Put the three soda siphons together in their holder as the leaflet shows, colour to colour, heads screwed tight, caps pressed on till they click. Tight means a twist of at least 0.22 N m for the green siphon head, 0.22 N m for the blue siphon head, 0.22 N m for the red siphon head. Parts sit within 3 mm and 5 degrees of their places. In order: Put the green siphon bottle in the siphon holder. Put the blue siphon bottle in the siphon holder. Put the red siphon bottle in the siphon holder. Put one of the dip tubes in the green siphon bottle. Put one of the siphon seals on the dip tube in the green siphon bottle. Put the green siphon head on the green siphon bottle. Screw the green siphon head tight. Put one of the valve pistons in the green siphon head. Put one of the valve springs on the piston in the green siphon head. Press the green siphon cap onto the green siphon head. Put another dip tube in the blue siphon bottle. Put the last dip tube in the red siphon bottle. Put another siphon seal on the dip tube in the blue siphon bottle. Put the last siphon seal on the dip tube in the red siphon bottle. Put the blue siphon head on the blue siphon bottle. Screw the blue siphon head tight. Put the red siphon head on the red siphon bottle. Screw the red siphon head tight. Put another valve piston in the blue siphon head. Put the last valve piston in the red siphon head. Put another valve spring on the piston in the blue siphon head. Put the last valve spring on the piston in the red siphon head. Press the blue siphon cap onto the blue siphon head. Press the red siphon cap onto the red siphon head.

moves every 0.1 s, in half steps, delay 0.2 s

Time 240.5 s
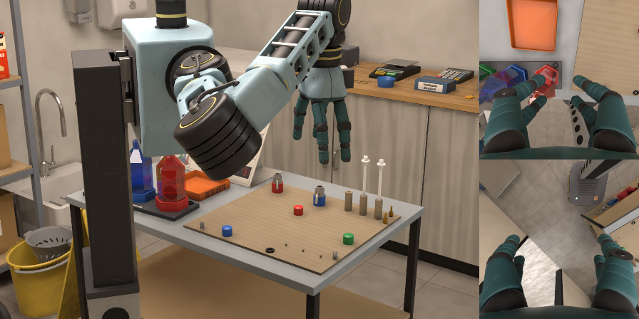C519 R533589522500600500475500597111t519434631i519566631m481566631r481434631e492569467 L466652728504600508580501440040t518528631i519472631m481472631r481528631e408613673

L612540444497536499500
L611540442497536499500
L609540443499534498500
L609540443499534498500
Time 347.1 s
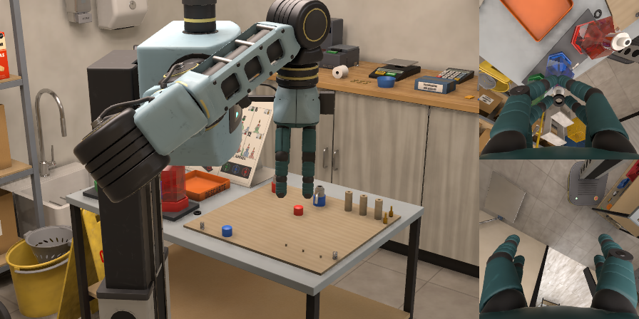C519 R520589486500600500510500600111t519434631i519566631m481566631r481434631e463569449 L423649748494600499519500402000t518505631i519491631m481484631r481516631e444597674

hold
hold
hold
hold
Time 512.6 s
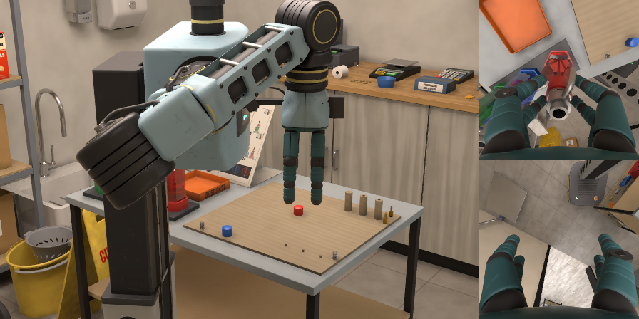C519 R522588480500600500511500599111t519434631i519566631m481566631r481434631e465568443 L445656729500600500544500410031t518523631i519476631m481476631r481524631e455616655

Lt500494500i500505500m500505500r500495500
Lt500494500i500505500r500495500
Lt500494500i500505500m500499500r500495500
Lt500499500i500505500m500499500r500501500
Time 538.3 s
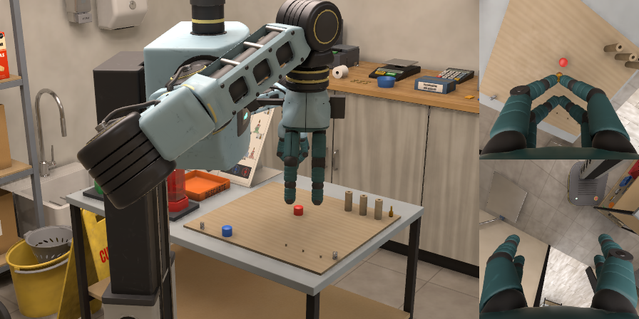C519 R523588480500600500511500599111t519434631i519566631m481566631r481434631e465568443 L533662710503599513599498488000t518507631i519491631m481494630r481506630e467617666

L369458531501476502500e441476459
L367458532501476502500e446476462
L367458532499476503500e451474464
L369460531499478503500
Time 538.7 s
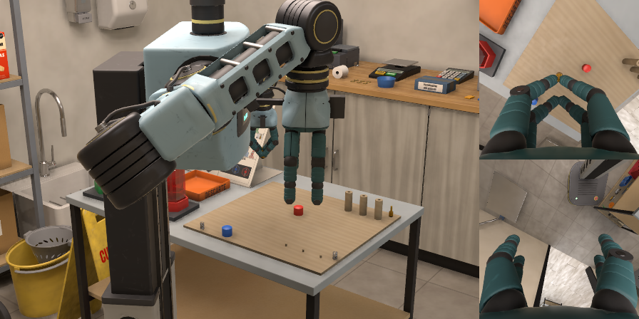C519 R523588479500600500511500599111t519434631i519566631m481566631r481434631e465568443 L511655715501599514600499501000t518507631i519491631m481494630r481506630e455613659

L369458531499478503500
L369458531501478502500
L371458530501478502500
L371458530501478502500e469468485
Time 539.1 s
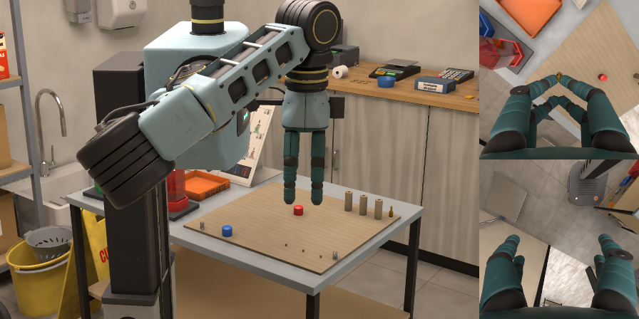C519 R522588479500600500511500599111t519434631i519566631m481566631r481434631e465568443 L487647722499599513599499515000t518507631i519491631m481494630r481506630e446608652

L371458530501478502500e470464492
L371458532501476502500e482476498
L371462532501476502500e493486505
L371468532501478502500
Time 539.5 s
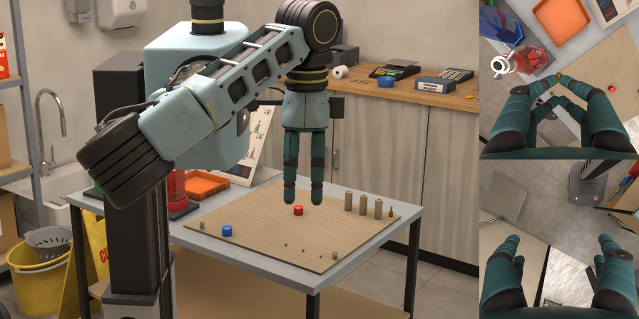C519 R522588479500600500511500599111t519434631i519566631m481566631r481434631e465568443 L465641727497599513596499528000t518507631i519491631m481494630r481506630e442603650

L370476533501478502500
L367482532501478502500e495478521
L373488532501478502500e501482527
L385492528501480504500e505484532
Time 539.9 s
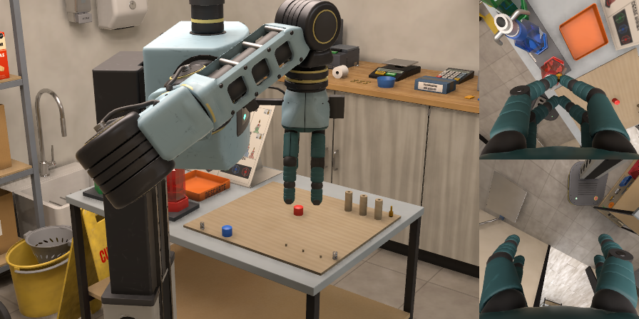C519 R522588480500600500511500599111t519434631i519566631m481566631r481434631e465568443 L443636733496599512592499540000t518507631i519491631m481494630r481506630e441600653

L409496523501484504500e509488531
L436498516501488504500e509492525
L461500509501492504500e508498516
L480500505
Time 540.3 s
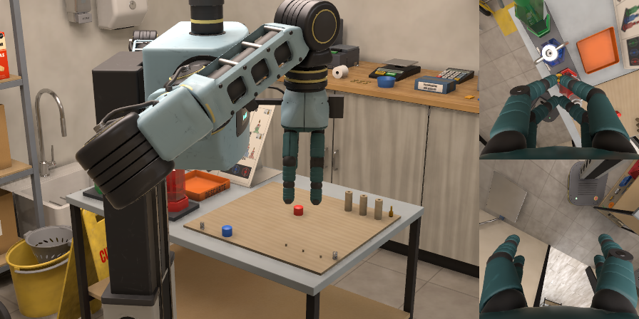C519 R522588480500600500511500599111t519434631i519566631m481566631r481434631e465568443 L427635737495599512588499548000t518507631i519491631m481494630r481506630e442598657

L492500503
hold
hold
L500500500
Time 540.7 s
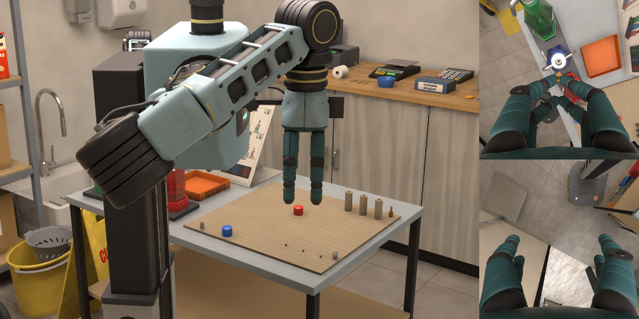C519 R522588480500600500511500599111t519434631i519566631m481566631r481434631e465568443 L423635738493599512586500551000t518507631i519491631m481494630r481506630e443597659

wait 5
L504500499
L506500500
hold
hold
L502498499
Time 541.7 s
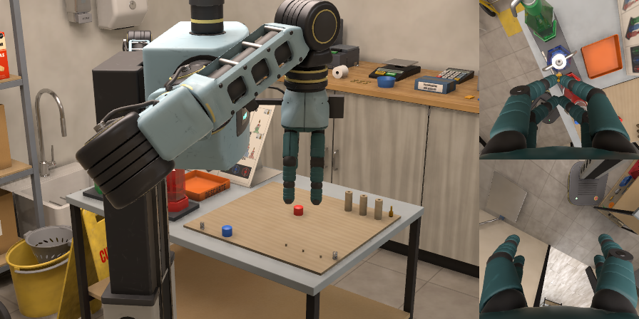C519 R522588480500600500511500599111t519434631i519566631m481566631r481434631e465568443 L423635738493599512586500551000t518507631i519491631m481494630r481506630e443598659

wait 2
L501500502
L498502505t500493498i500514494
L494504513501500502500
L489504517499500504500
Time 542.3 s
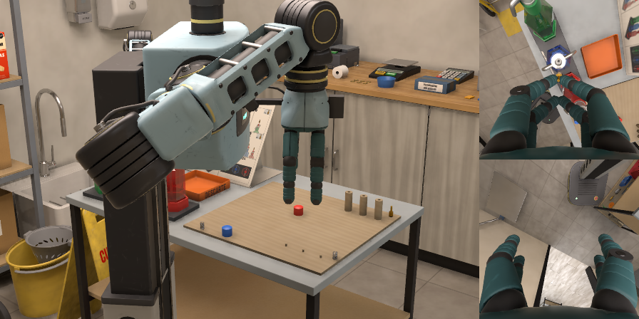C519 R522588480500600500511500599111t519434631i519566631m481566631r481434631e465568443 L423635738493599512586500551000t518507631i519491631m481494630r481506630e443597659

L490506518
L490508518499500504500e511498519
L494510513e514506516
L497508510e515510512
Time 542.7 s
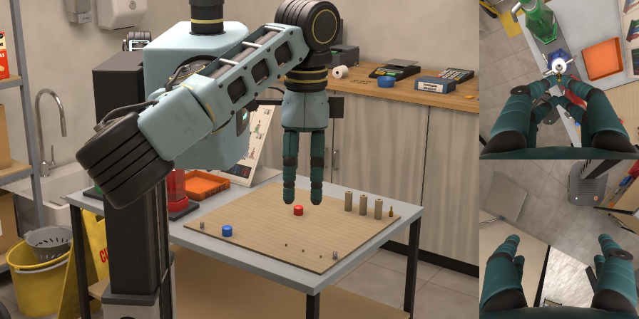C519 R522588480500600500511500599111t519434631i519566631m481566631r481434631e465568443 L422636741492599511586502551000t518508632i519492631m481494630r481506630e444596662

hold
L501504502
hold
hold
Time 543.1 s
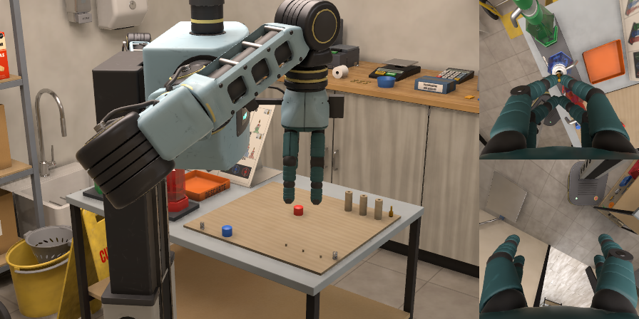C519 R522588480500600500511500599111t519434631i519566631m481566631r481434631e465568443 L421637742491599511586502551000t518508632i519492631m481494630r481506630e446597664

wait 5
L501500497
Lt500492496
L501502497
L501502497
L501504497
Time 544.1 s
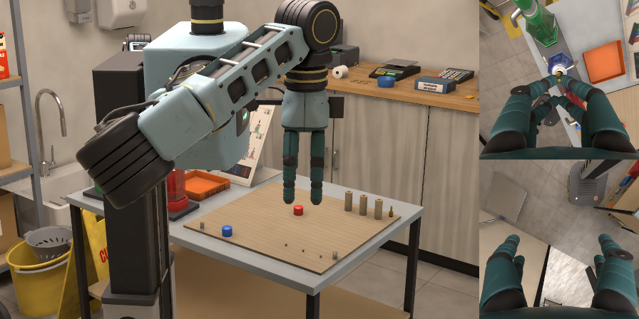C519 R522588480500600500511500599111t519434631i519566631m481566631r481434631e465568443 L421638742490599512586502551000t518508632i519491631m481494630r481506630e446597664

hold
L502502499
L504502501
L503504501
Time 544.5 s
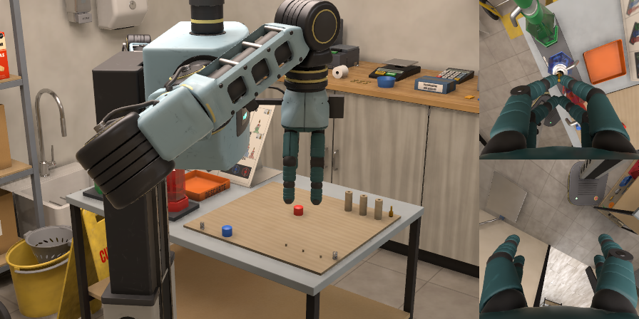C519 R522588480500600500511500599111t519434631i519566631m481566631r481434631e465568443 L420639742490599512586502551000t518508631i519491631m481494630r481506630e446598663

L502504499
L502504499
L501506497
hold
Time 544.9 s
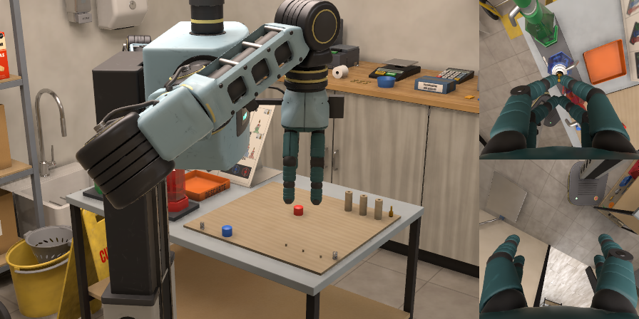C519 R522588480500600500511500599111t519434631i519566631m481566631r481434631e465568443 L421639742490599512586502551000t518508631i519491631m481494630r481506630e446598663

hold
hold
L500502500
L500500500
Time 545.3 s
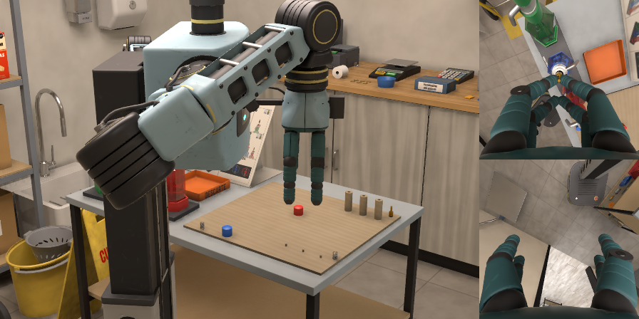C519 R522588479500600500511500599111t519434631i519566631m481566631r481434631e465568443 L421639742490599512586502550000t518508631i519492631m481494630r481506630e446598663

L500496500
L500494500
L500492500
L503492501
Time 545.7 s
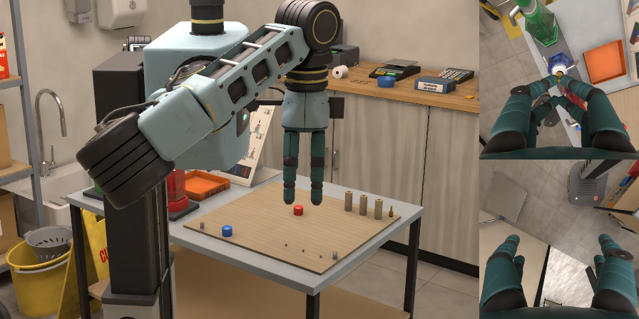C519 R522588480500600500511500599111t519434631i519566631m481566631r481434631e465568443 L421639742490599512586502551000t518508631i519491631m481494630r481506630e446598663

L503494501
hold
hold
L502500499
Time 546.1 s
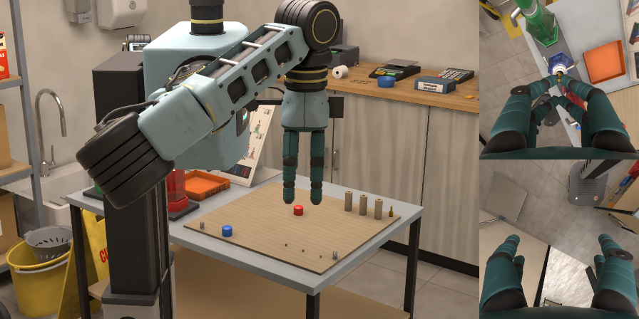C519 R522588480500600500511500599111t519434631i519566631m481566631r481434631e465568443 L421638742491599512586502551000t518508631i519491631m481494630r481506630e446597664

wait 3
L502500499
hold
L502502499
L502502499
L502504499
hold
L502502499
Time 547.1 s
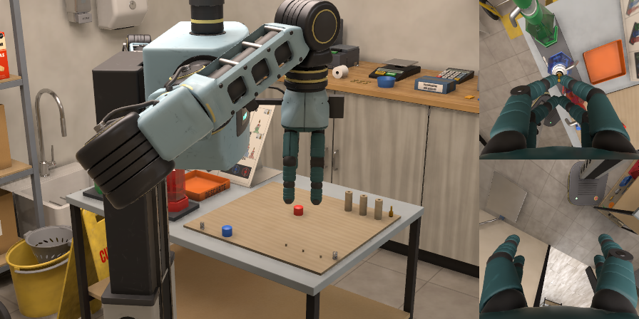C519 R522588480500600500511500599111t519434631i519566631m481566631r481434631e465568443 L421639742491599512586502551000t518508631i519491631m481494630r481506630e446598664

L500502500
L500502500
L502502499
L502504499
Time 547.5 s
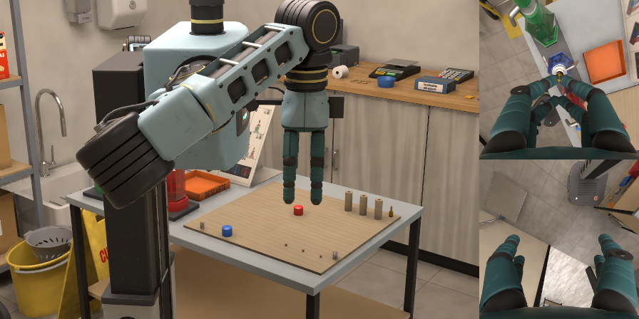C519 R522588480500600500511500599111t519434631i519566631m481566631r481434631e465568443 L420639742491599512586502551000t518508631i519491631m481494630r481506630e446598664

L502504499
L502504499
hold
hold
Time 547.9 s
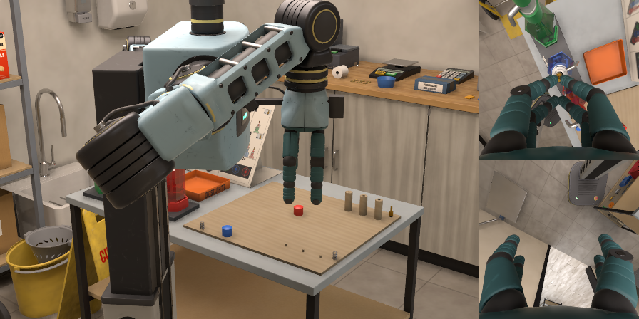C519 R522588480500600500511500599111t519434631i519566631m481566631r481434631e465568443 L420640742491599512586502551000t518508631i519491631m481494630r481506630e446598664

hold
L502502499
L502506499
L502512499
L502516499
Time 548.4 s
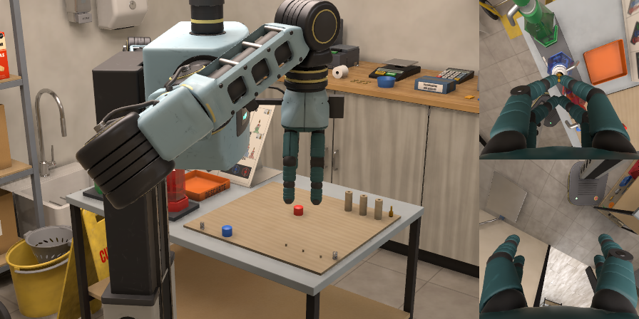C519 R522588480500600500511500599111t519434631i519566631m481566631r481434631e465568443 L421640742491599512586502551000t518508631i519491631m481494630r481506630e446598663

L502516499
L502512499
L502508499
hold
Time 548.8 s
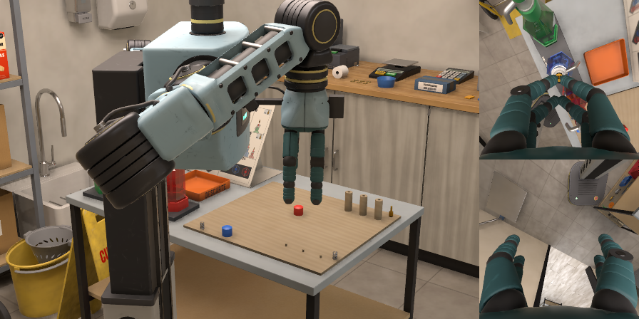C519 R522588480500600500511500599111t519434631i519566631m481566631r481434631e465568443 L421643742491599512586502551000t518508631i519491631m481494630r481506630e447599663

hold
hold
Lt500496498i500507497m500505498r500495498
Lt499500500i500499500m500499500r500499500
Lt500502500i500498500m500498500r500502500
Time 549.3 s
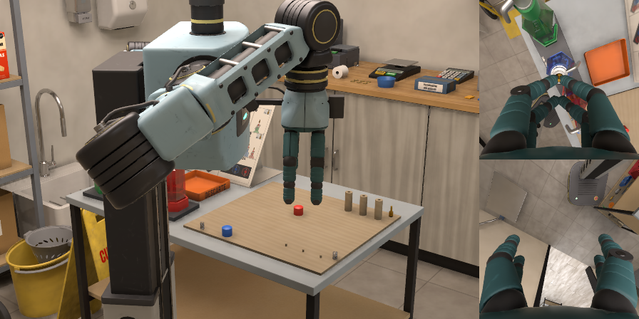C519 R522588480500600500511500599111t519434631i519566631m481566631r481434631e465568443 L421644742490599512586502551000t518508631i519491631m481494630r481506630e447599663

Lt500504500i500496500m500496500r500504500
L502500499t500509500i500493499m500493500r500509500
Lt500509500m500493500
Lt500505500i500496499r500506500
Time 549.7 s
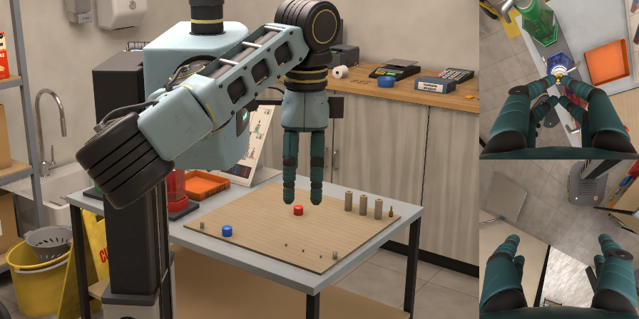C519 R522588480500600500511500599111t519434631i519566631m481566631r481434631e465568443 L421644742491599512586502551007t518511631i519488632m481491630r481508631e447599663

Li500499500m500497500r500504500
L502494499t500499500
L502486499
L508476499501502502500
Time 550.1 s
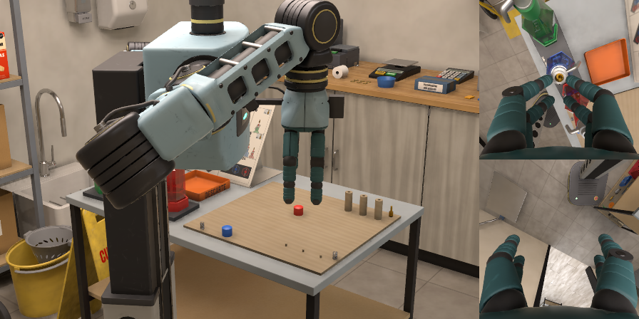C519 R522588480500600500511500599111t519434631i519566631m481566631r481434631e465568443 L421644742491599512586502551018t518517631i519483631m481485631r481516631e447599663

L520466497503504501500m500499500
L544466493503512501500
L570470488504520501500
L597482485505526502500
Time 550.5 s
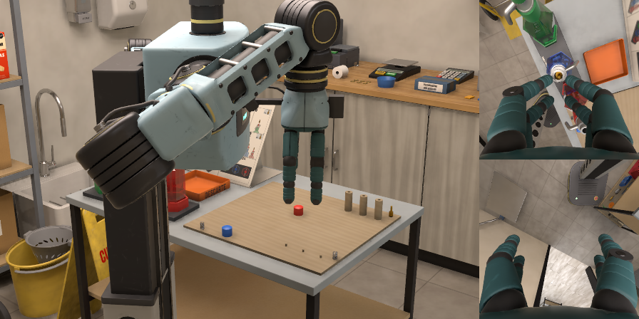C519 R522588480500600500511500599111t519434631i519566631m481566631r481434631e465568443 L422640742490599513587502549017t518516631i519483631m481484631r481517631e446599662

L619494484507532502500
L633506481507536502500
L639516479507540502500
L641522478509540501500
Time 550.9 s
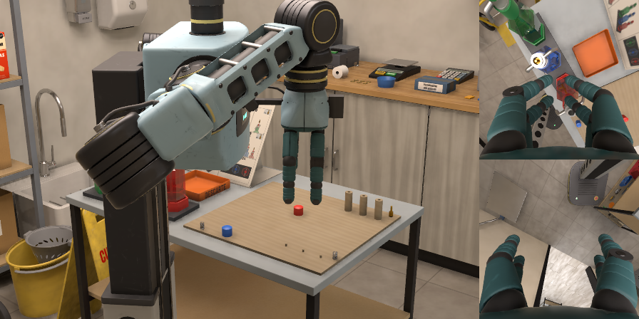C519 R522588480500600500511500599111t519434631i519566631m481566631r481434631e465568443 L435637740490598517592502538017t518516631i519483631m481483631r481517631e446604658

L641526478508540499500
L639528479508540499500e522534478
L639532479508540497500e522530484
L639534479508540497500e523528486
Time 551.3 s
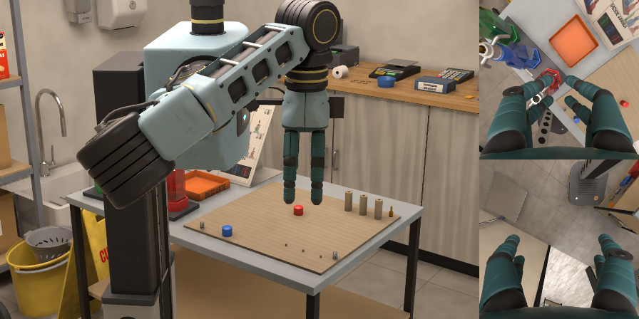C519 R522588480500600500511500599111t519434631i519566631m481566631r481434631e465568443 L461640736494597525599503514017t518516631i519483631m481483631r481517631e451613652

L639534479508538497500e525528491
L638534477508538497500e525524493
L638534477509540495500
L636534476509540495500
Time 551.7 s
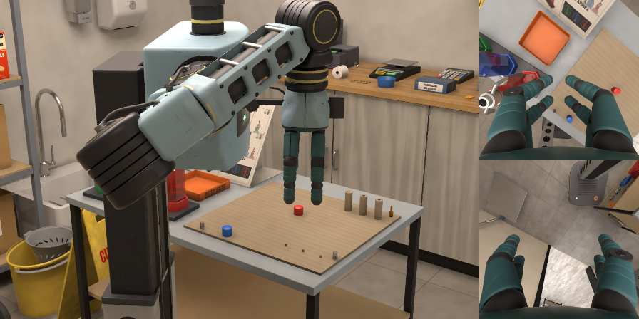C519 R522588479500600500511500599111t519434631i519566631m481566631r481434631e465568443 L483645733500595530600503492017t518516631i519483631m481483631r481517631e455618650

L636534476509540495500
L636532478509540495500
L636532478509540495500e533516516
L636532478509540495500e533512520
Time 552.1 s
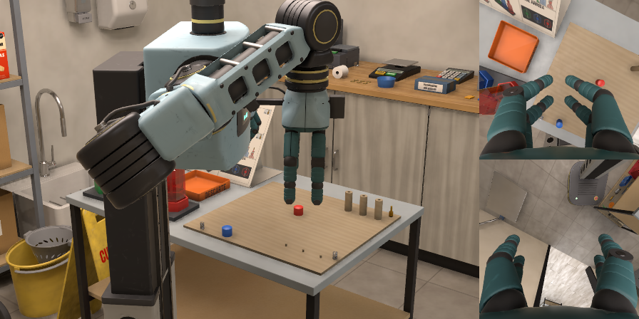C519 R523588479500600500511500599111t519434631i519566631m481566631r481434631e465568443 L503650729507594533596502473017t518516631i519483631m481483631r481517631e458620650

L634534477509538495500e535512522
L634534477506538494500e541512522
L634534477506540494500e547512524
L634534477506540492500e549510525
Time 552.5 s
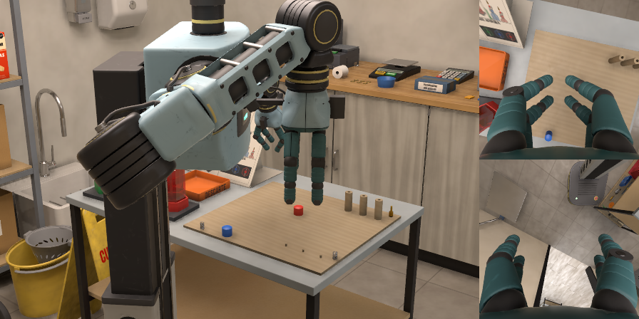C519 R523588479500600500511500599111t519434631i519566631m481566631r481434631e465568443 L528656725518592535587502450017t518516631i519483631m481483631r481517631e466624654

L632534477507540491500e552510526
L631536475507538491500e554510526
L629536476507540491500
L631536475506540492500
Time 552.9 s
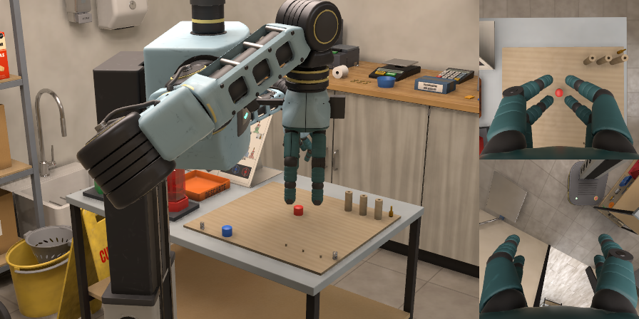C519 R523588479500600500511500599111t519434631i519566631m481566631r481434631e465568443 L551662720529590533574501433017t518516631i519483631m481483631r481517631e475625658

L629536476505540490500
L629536476505538490500
L627538477505538490500
L627538477505538490500
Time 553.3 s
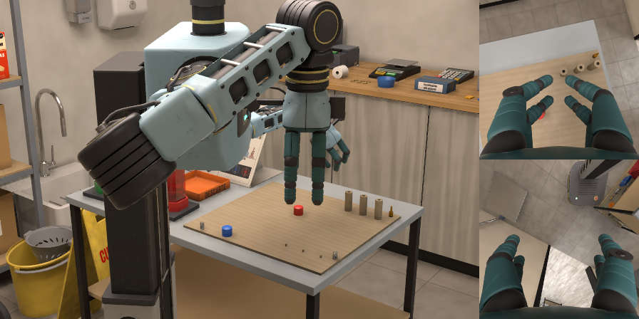C519 R523588479500600500511500599111t519434631i519566631m481566631r481434631e465568443 L572668716540587528557500418017t518516631i519483631m481483631r481517631e486626662

L627538477505538490500e588486520
L620536479503536490500
L608532481503534490500
L586526487501528491500
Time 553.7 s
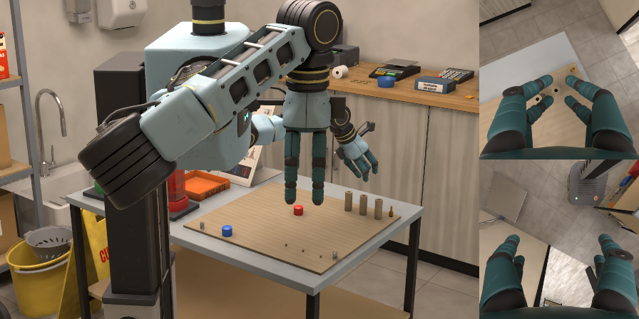C519 R523588479500600500511500599111t519434631i519566631m481566631r481434631e465568443 L594675712549585520538500408017t518516631i519483631m481483631r481517631e501624665

L564518490502520493500
L538512493502512495500
L518506496
hold
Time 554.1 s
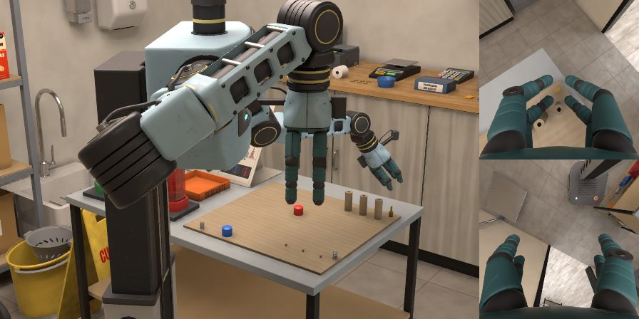C519 R523588480500600500511500599111t519434631i519566631m481566631r481434631e465568443 L609679709555582513524499403017t518516631i519483631m481483631r481517631e512622666

L500498500500502500500
hold
hold
hold
